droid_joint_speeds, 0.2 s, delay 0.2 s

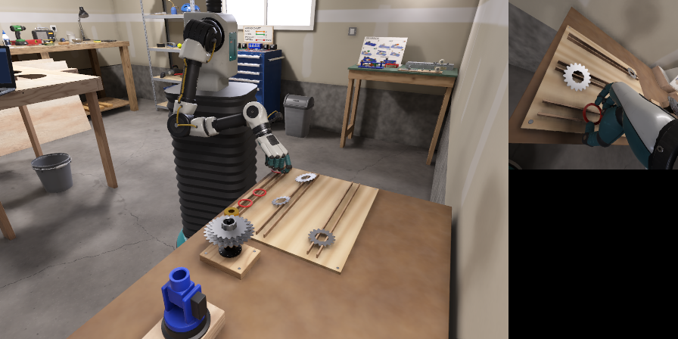R joints -14 17 122 -8 -77 41, 359 -340 816, 0 0 -100, 84 -54 0, 24, tips 17 20 107, 17 73 107, 6 45 65, -10 41 58, -22 42 52. Torso joints 359. Base. Camera 559 -1279 1300, -26 86 -44, 96 29 0

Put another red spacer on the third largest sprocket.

[0.00, 0.00, 0.01, 0.00, -0.01, 0.00, 0.91, 0.000, 0.000, 0.000, 0.000, 0.000, 0.000, 0.000, 0.000, 0.000, -0.005, 0.004, -0.003, 0.000, 0.000, 0.000, 0.000, 0.000, 0.000, 0.00]
